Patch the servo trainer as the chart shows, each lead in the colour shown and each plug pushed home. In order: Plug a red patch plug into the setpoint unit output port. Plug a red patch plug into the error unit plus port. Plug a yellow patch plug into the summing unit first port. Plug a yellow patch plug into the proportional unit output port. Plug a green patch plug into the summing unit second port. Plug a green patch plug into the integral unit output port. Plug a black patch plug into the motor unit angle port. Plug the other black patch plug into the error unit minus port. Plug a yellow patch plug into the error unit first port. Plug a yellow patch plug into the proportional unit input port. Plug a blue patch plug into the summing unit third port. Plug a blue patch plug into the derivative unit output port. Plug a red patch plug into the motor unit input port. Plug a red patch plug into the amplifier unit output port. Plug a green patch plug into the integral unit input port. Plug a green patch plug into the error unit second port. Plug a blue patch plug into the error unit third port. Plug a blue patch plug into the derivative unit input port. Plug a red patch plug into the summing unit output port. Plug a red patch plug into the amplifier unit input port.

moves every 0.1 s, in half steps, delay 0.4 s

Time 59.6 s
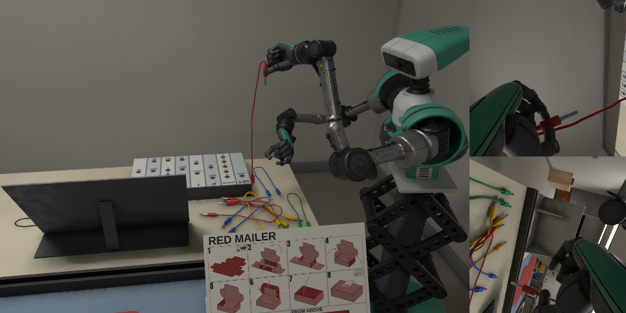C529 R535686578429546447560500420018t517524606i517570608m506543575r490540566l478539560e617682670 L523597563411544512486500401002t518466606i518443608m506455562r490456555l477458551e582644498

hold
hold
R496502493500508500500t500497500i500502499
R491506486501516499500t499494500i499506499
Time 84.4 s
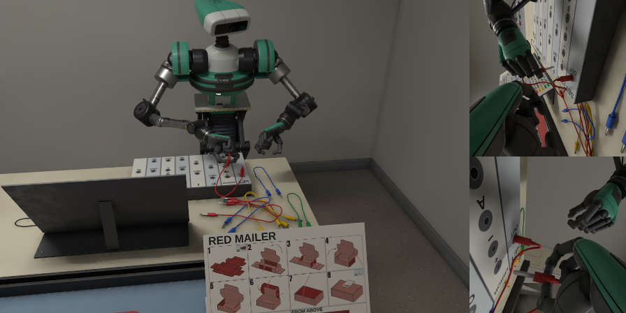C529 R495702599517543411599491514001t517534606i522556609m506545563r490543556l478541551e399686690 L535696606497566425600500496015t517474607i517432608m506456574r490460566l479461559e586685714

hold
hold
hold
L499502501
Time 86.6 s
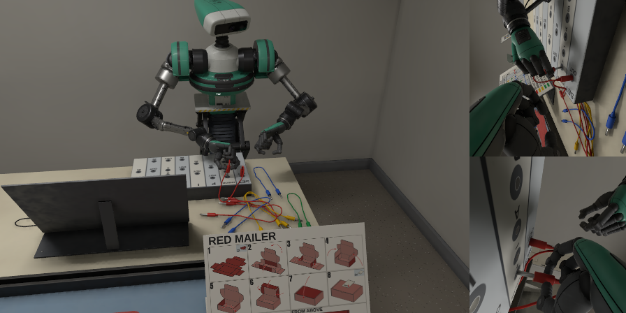C529 R495709599515541410599491513001t518534606i522556609m506545563r490543556l478541551e401691693 L534696606497566425600500496015t517474607i517432608m506456574r490460566l479461559e586685714

R496506499523498502500 L500500500
R497508500520500502500
R497510500513500501500
R499514501t503517490i504482488
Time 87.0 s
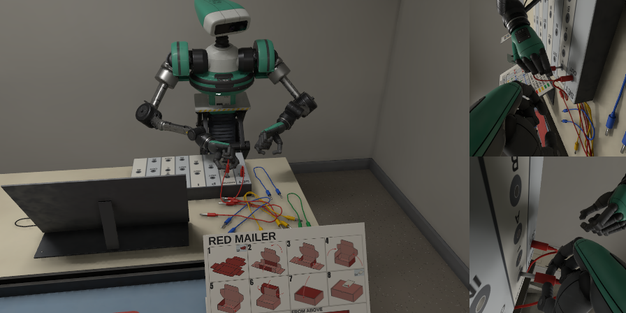C529 R494710600515546412599491513001t516534606i518556608m506545563r490543556l478541551e400689692 L534696607497566425600500496015t517474607i517432608m506456574r490460566l479461559e586685714

R499520501
R499522501501500501500
R499520501
R499524501
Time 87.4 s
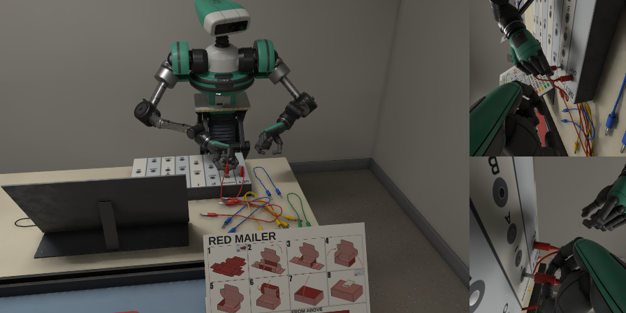C529 R494711599515557419599490512001t516534606i518556608m506545563r490543556l478541551e400686689 L535696606497566425600500496015t517474607i517432608m506456574r490460566l479461559e586685715

R497526500
R497530500
R497526500
R497524500
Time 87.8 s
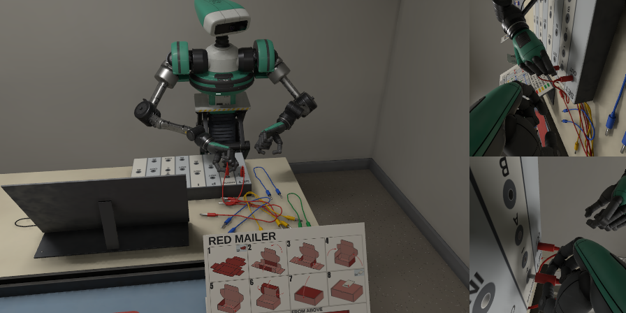C529 R494713600515557419599490512001t515535605i518556608m506545563r490543556l478541551e400686689 L534696607497566425600500496015t517474607i517432608m506456574r490460566l479461559e586685715

R497520500
R497522500
hold
R497520500
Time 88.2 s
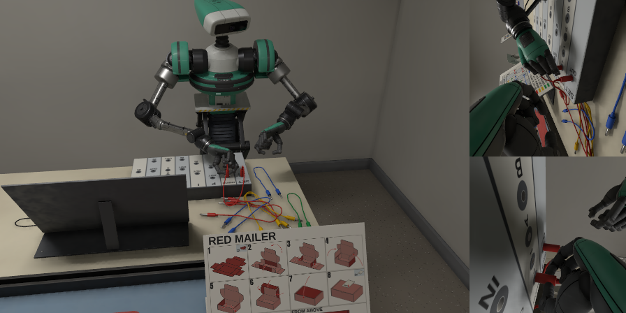C529 R494716600515557419599490512001t515535605i518557608m506545563r490543556l478541551e400687690 L534696607497566425600500496015t517474607i517432608m506456574r490460566l479461559e586685715

R497512500
R497504500
hold
hold
hold
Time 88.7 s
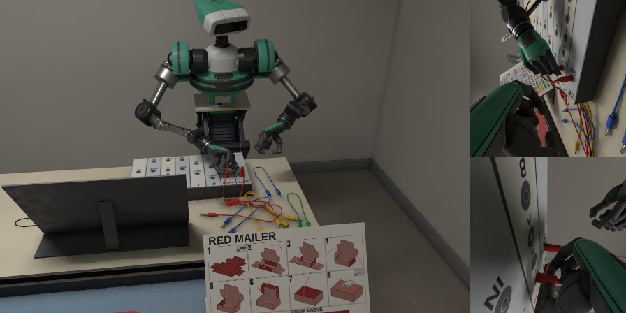C529 R494716600516557419599490512001t515535605i518557608m506545563r490543556l478541551e400687690 L534696607497565424600500496015t517474607i517432608m506456574r490460566l479461559e586685715

Rt504515492i504484490m500500501r500500501l500500501 L500494500t500502500i499498500
Rt503506496i501494495m500499505r500498503 L503490500500498500500
Rt502496500i499506499m500501507r500498506l501498505 L506484500499494501500
R499504501t502492502i499510500m500499509r500498509l501498507 L507480501499492501500
R499500510t502492502i499510500m500500507r500499508 L507478501499492499500
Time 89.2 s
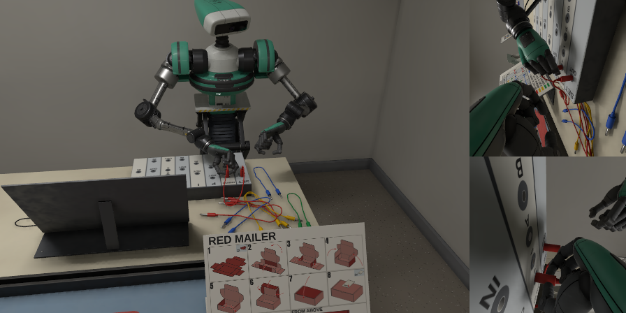C529 R494716600515557419599490512001t515535606i518557608m506545563r490543556l478541551e400687689 L535696607497566425600500496015t517474607i517432608m506456574r490460566l479461559e586685714

R499492516t500494501m500499505r500500506l500500504 L509478503499492499500
R497486527t500498500i500502500m500500503r500500504 L509478503500494500500
R495476534499500501500m500500501r500500501 L509478503500494500500
R498458528500502508500i500499500r500500499 L509478503497492500500
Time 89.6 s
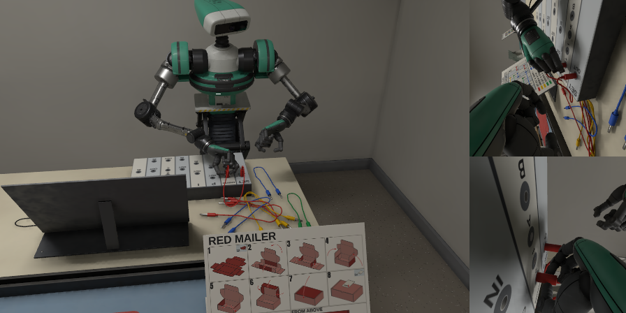C529 R493716600515558420599490512007t517531606i518562607m506544569r490540562l479539556e400687690 L535693607499565424600501499018t517476607i517430608m506456574r490460566l479461559e587684715

R500440514500504514500 L510480504497492500500
R504428498507514513500 L513480504500492500500
R507428490514524508500 L513480501500492500500
R505440489518530504500 L513480501497492500500
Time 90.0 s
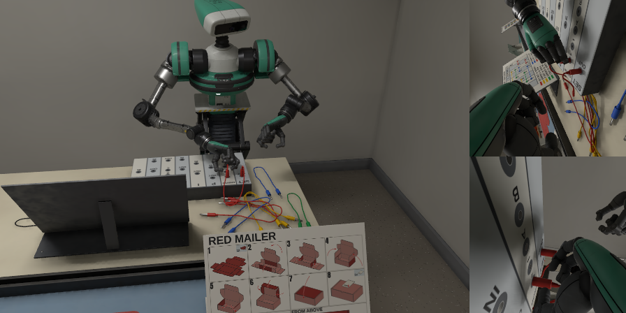C529 R493713605515557419599491512015t518526607i517568608m506543575r490540568l479539560e397688693 L538688607503565424600500504018t517476607i517430608m506456574r490460566l479461559e588683715

R504454490518532501500 L513482504497492500500
R503464491520532499500 L513482504500492500500
R503468491520534497500 L514482502500492500500
R504470490520534497500 L516482504499492499500
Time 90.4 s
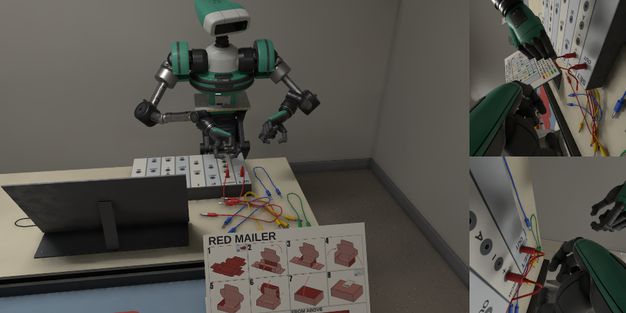C529 R493700606502562422600499502014t518526607i517568608m506543575r490540567l479539560e401686688 L540684608508564423599500510018t517476607i517430608m506456574r490460566l479461559e590682716

R505470489520534494500 L516482504499492499500
R504472490518534492500 L516482504500494500500
R504472490518534492500 L516484504499494501500
R504474490518532492500 L516486504497492500500
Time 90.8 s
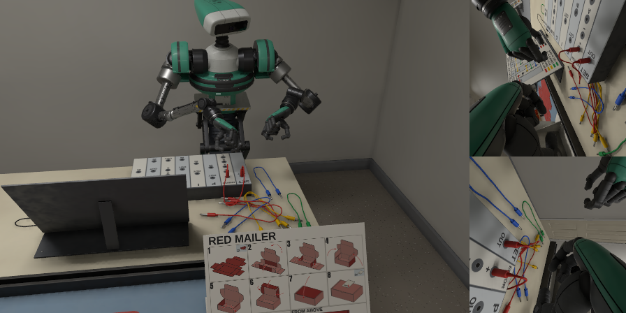C529 R492692604485573433597499478014t518526607i517568608m506543575r490540567l479539560e411685683 L543680608512563423599500516018t517476607i517430608m506456574r490460566l479461559e591681716

R505476489517532491500 L517486505499492499500
R504478487515534490500 L517484505499492499500
R504476487515534487500e521466475 L518484504500492500500
R504478487515534487500e505454472 L518486504500492500500
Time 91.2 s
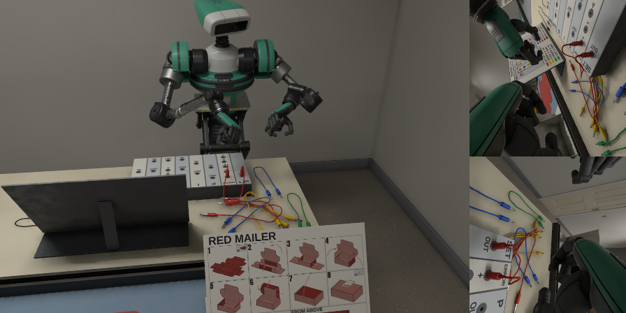C529 R493686602474582449589499454014t518526607i517568608m506543575r490540567l479539560e421682677 L547677609516562424598500521018t517476607i517430608m506456574r490460566l479461559e593680717

R502480486512534487500e508456474 L518488504499492499500
R504482487511532486500e508462480 L517488505499492499500
R505482489512532484500e512468484 L520488505497492500500
R502482486511534483500e515472487 L520488505497494500500
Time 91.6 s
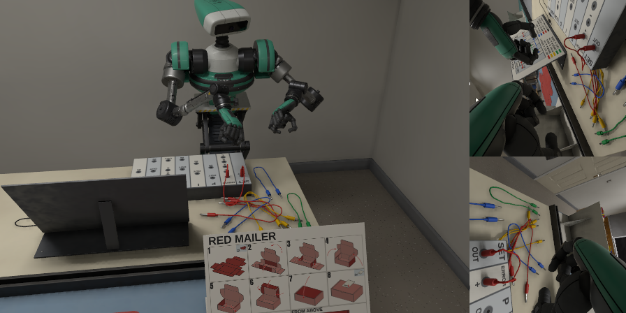C529 R494682601471590467575500434014t518526607i517568608m506543575r490540567l479539560e428677673 L551674610521562424596500527018t517476607i517430608m506456574r490460566l479461559e594679719

R505486486511534483500e512472487 L520490505500494500500
R505486486508534483500e512476490 L520490505500492500500
R504488484507534481500 L520492505500492500500
R504488484507532481500 L520492505499494499500
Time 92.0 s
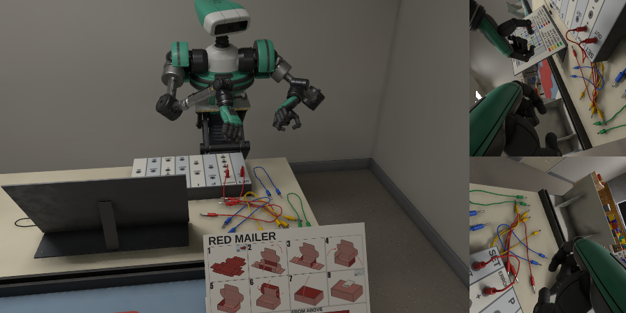C529 R495678598474595482556500417014t518526607i517568608m506543575r490540567l479539560e430669668 L555671611526561425595500532018t517476607i517430608m506456574r490460566l479461559e596678720

R505490486507532481500 L521492506499494499500
R505490483504534482500 L523492505499492499500
R505492483501534482500 L521492504500492500500e502502507
R505494483499534480500 L520492505500494500500
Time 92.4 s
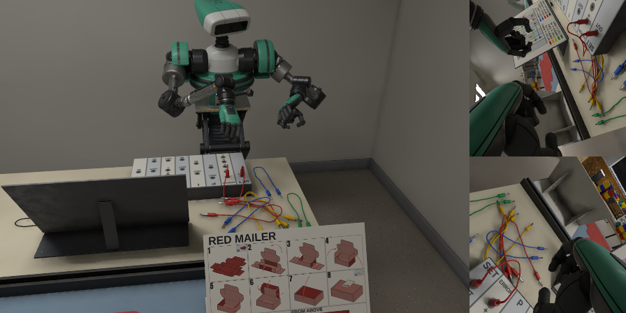C529 R496675595484599494533500406014t518526607i517568608m506543575r490540567l479539560e434664666 L559669612529560426593500537018t517476607i517430608m506456574r490460566l479461559e597677722

R505494483499534480500 L520494505499494499500
R505496483499534480500 L521494506499494499500
R505496483498532482500 L521494504500494500500
R505500486498526484500 L518494504500494500500
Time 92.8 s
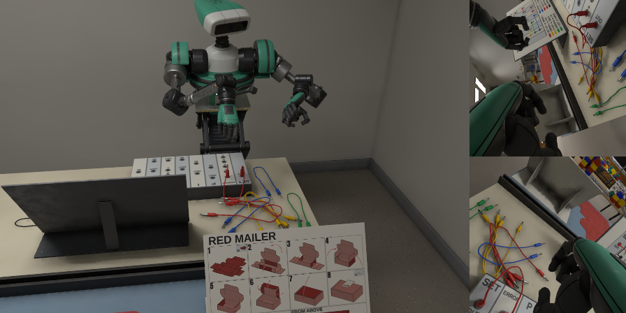C529 R498674592497600500509500400014t518526607i517568608m506543575r490540567l479539560e438663666 L564667613534560427591500542018t517476607i517430608m506456574r490460566l479461559e598676724

R504500490497518489500 L513496504
R501498496498510493500 L506498503
hold
L500500500
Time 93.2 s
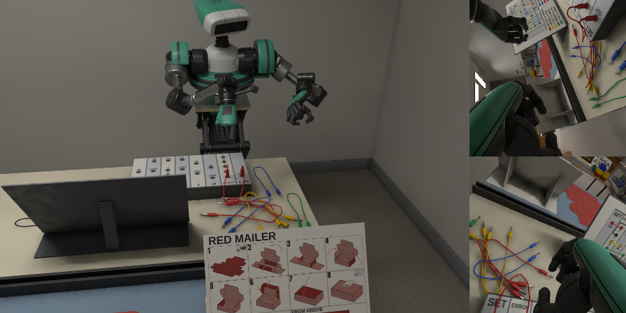C529 R499673588512599498484500401014t518526607i517568608m506543575r490540567l479539560e442662667 L569666614537559428589500546018t517476607i517430608m506456574r490460566l479461559e600676726

R500500500
hold
B499502499
B498506497
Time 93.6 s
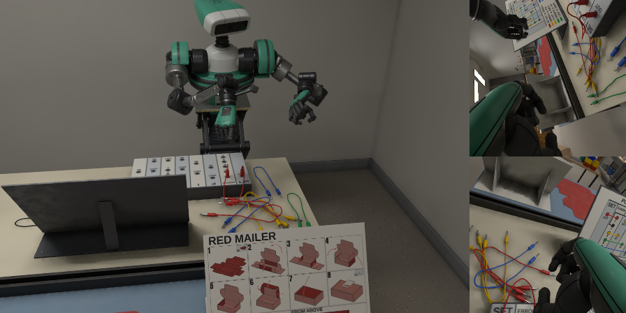C529 R500673587517598496476500403014t518526607i517568608m506543575r490540567l479539560e443663667 L570666614538559429588500547018t517476607i517430608m506456574r490460566l479461559e600675726

B497511494
B496515491
B495520489
B494524487
B492528485
B491532482
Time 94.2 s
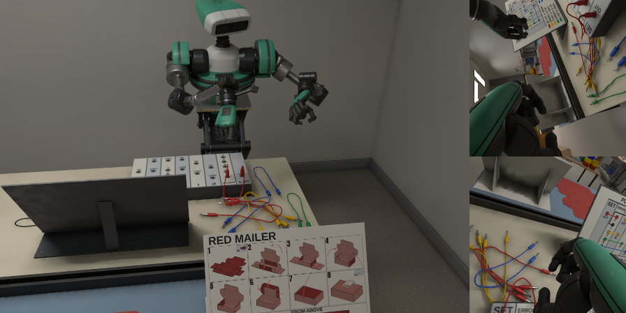C529 R500673588517598496475500403014t518526607i517568608m506543575r490540567l479539560e444663668 L571666615538559429589500546018t517476607i517430608m506456574r490460566l479461559e602675726

B490536480
B490539478
B489543477
B488546475
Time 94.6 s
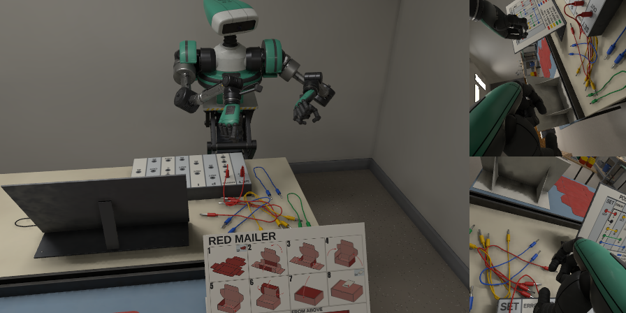C529 R504673591517598495471500404014t518526607i517568608m506543575r490540567l479539560e451663674 L575666615535559427590500543018t517476607i517430608m506456574r490460566l479461559e611675726

B487548474
B487549473
B487551472
B487553471
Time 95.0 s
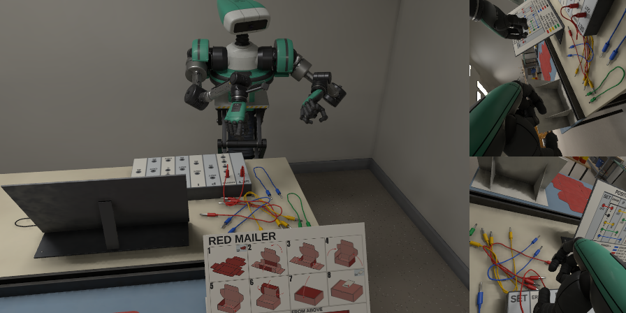C529 R509673596517598494465500406014t518526607i517568608m506543575r490540567l479539560e462663682 L582666616530559425593500537018t517476607i517430608m506456574r490460566l479461559e625675724

B486555470
B486555470
B486555470
B486555470
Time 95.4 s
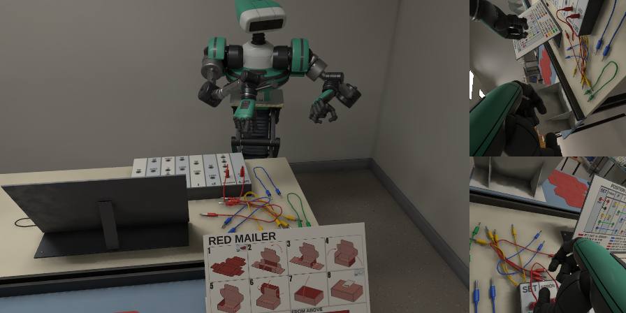C529 R517673603516598493458500409014t518526607i517568608m506543575r490540567l479539560e476663692 L592666617524559423596500529018t517476607i517430608m506456574r490460566l479461559e642675721

B486554470
B486553471
B487552472
B487550473
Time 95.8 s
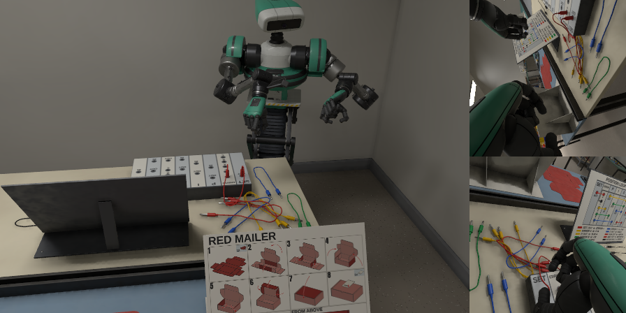C529 R527673609515598491450500413014t518526607i517568608m506543575r490540567l479539560e494663701 L602666616517559421598500521018t517476607i517430608m506456574r490460566l479461559e661675715

B487548474
B488545475
B489543476
B490540478
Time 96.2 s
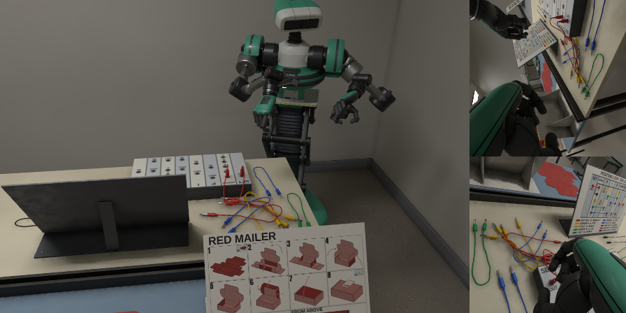C529 R537673614515598490442500419014t518526607i517568608m506543575r490540567l479539560e515663711 L613666614509559420599500511018t517476607i517430608m506456574r490460566l479461559e683675706

B490536480
B491532482
B492529484
B494525487
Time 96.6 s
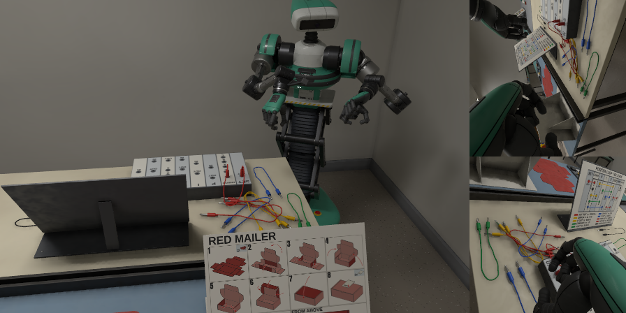C529 R544673618514598489437500422014t518526607i517568608m506543575r490540567l479539560e527663714 L620666613504559419600500505018t517476607i517430608m506456574r490460566l479461559e694675701

B495520489
B496516491
B496511494
B498506497
